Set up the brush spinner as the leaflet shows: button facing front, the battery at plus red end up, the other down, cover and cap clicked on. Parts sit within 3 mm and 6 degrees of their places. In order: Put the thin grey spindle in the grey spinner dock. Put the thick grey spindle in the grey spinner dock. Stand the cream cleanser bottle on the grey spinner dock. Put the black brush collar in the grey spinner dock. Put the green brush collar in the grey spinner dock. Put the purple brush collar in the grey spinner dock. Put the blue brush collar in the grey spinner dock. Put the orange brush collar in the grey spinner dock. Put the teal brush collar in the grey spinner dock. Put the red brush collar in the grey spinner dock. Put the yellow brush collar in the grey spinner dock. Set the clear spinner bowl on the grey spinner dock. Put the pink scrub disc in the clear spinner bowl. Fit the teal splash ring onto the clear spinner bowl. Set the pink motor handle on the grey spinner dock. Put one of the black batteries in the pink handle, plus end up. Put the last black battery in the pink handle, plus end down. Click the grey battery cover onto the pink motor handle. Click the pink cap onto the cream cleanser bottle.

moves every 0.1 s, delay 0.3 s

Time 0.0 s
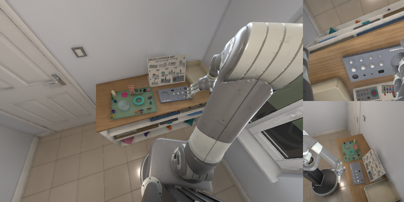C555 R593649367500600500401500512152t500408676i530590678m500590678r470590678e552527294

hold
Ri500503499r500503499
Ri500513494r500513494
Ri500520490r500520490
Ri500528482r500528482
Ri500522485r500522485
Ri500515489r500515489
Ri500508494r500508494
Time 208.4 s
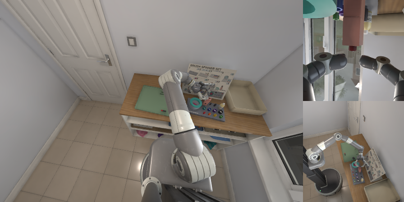C555 R629679387580534451552500585019t500477658i530622660m500520661r470624657e530598353

Re521489499
Re521491499
Re522492499
R499496500500502500500t500499500m500502500e520491497
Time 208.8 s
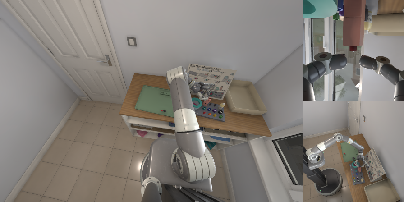C555 R629679387580534451552500585019t500477658i530622660m500520661r470624657e539592353

R493487499501507502500
R486481498503513503500
R479483496505519504500
R474489495506523506500
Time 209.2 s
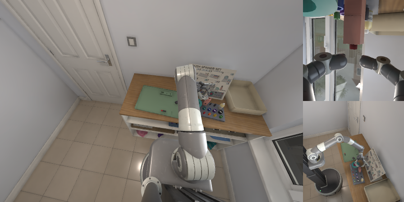C555 R628676387577536448556500583021t500477658i530622660m500521661r470624657e547588352

R471494495507526506500
R469497494508528505500r500500499
R469499493509529504500
R469501493509529504500r500501499
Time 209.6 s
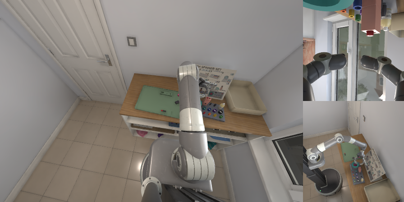C555 R614671384550548428583497556022t500477658i530622660m500522661r470624657e550589352

R469503493509529503500r500505496
R469503492510529501500r500505496
R469504492510529500500r500503497
R468505491510529499500
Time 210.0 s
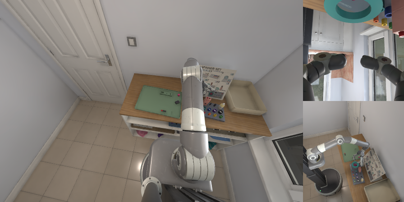C555 R601671381519559422598496521022t500476658i530622660m500522661r470622659e556589351

R468507492510529498500
R468507492510529497500r500503497e501467485
R468508491509529496500
R468509491509528495500
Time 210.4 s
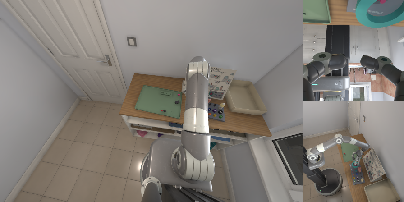C555 R586674378488571430597494477022t500476658i530622660m500522661r470622659e558578347

R467510492508528494500
R467510492507528493500r500503497
R468511491507528492500
R468512491506528491500
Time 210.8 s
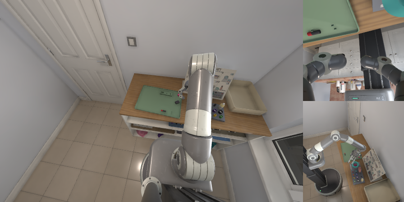C555 R571678375467580450578493437022t500476658i530622660m500522661r470623659e554564340

R467514492504527490500
R466516492503527490500
R466519492502528490500
R467522492501527490500
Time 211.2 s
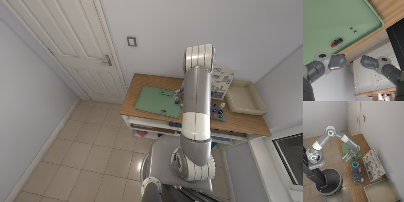C555 R557684371462588472543490410022t500476658i530622660m500522661r470622659e543554333

R468525492500526491500
R471528493499523492500
R479529495499518493500
R486526497500512496500
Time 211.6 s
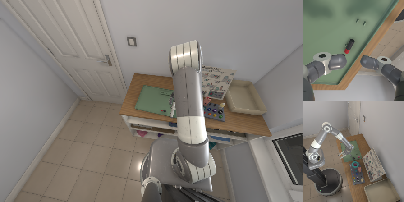C555 R542694368467594489500488401022t500476658i530622660m500522661r470622659e528551328

R493520498500505498500
R498513500500501499500
hold
R500501500
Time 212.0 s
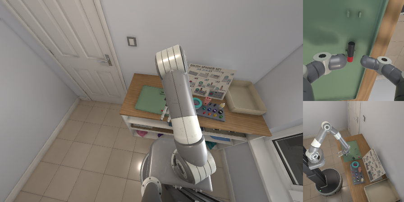C555 R535706366472596493480487403022t500476658i530622660m500522661r470622659e520556330

hold
hold
R500501500
R500503500
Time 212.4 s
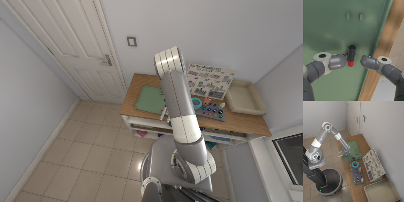C555 R535707366472596493480488403022t500476658i530622660m500522661r470622659e520558331

R499504500500501500500
R499505500
R499505499
R500505499
R500505500
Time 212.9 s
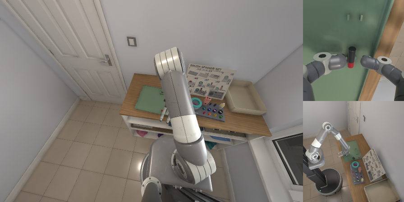C555 R535709366472596494479487403022t500476658i530622660m500522661r470622659e519559332

R500504500
R500503500
R500503500
R501504500
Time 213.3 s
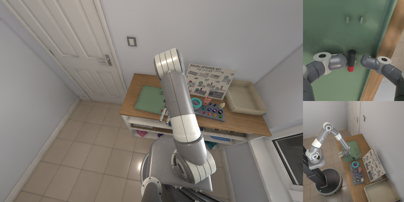C555 R535711366472596494479487403022t500476658i530622660m500522661r470622659e520560333

R501504500
R500500500
R500499499
Rt500499501
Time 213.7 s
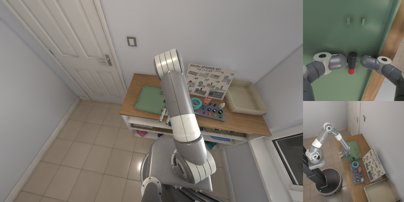C555 R535712367472596494479488403021t500477657i530622660m500522661r470622659e520561334

Rt500499500
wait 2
Rt500502500i500503497m500497499r500503498
Rt500505500m500494499
hold
Rt500504500m500495500
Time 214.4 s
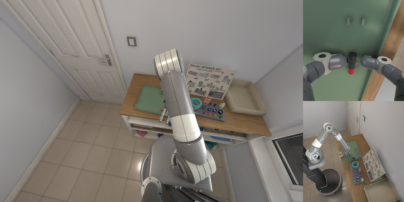C555 R535712366472596494479488403022t500476658i530622660m500522661r470622659e520561334

Rt500503500m500495500
Rt500503500m500495500
Rt500504500m500495500
Rt500499500m500499500
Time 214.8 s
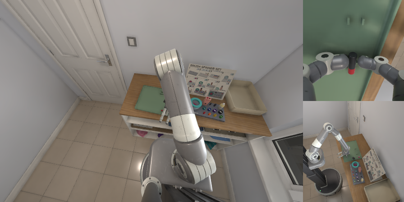C555 R535712366472596494479488403012t500481658i530621660m500516660r470624657e520561334

Rt500501499i500502498m500497498r500498502
Rt500503497i500498501m500493495r500493506
Rt500505497i500494504m500492495
Rt500503498i500494505m500496498r500492506
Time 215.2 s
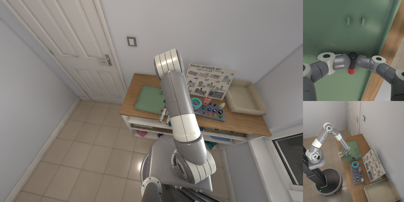C555 R535712366472596494479488403008t500482658i530621661m500513660r470624657e520561334

Rt500504498i500497502m500494498r500492506
Rt500505498m500493497r500492506
Ri500499500m500492496r500492505
Rt500506497r500492505
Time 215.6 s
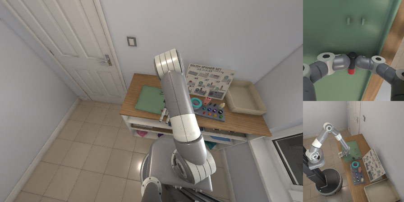C555 R535712366472596494479488403007t500482658i530611668m500512659r470616664e520561334

R501495500i500501499r500492505
R501489500500499500500i500503498r500492505
R504482501500493500500t500505498m500493497r500492505
R510479502500486500500t500503498i500504497m500495498r500493503
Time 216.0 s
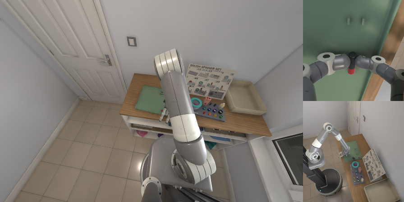C555 R535712366472596494479487403007t500482658i530605672m500512660r470607670e520560333

R515479503500480500500i500504497r500496502
R519479505500475499500t500504498m500494497
R521481505500472499500m500493496r500498501
R522483505499471498500t500505497i500505497m500492496
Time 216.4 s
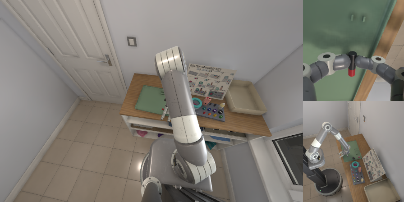C555 R538704367474596490494488401006t500483658i530604673m500512660r470598675e522555330

R523484505500471497500
R523485505501471497500t500506497m500491496r500498500
R523486505502471497500
R524486505502471496500
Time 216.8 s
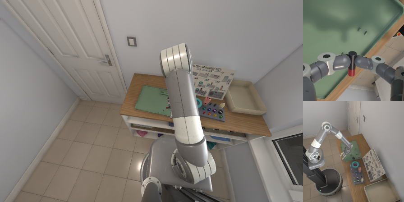C555 R548696369483596480536488408006t500483658i530604673m500512660r470596676e525553329

R525486505503472495500
R526486504505472495500
R528486504506472496500
R529487504507473496500
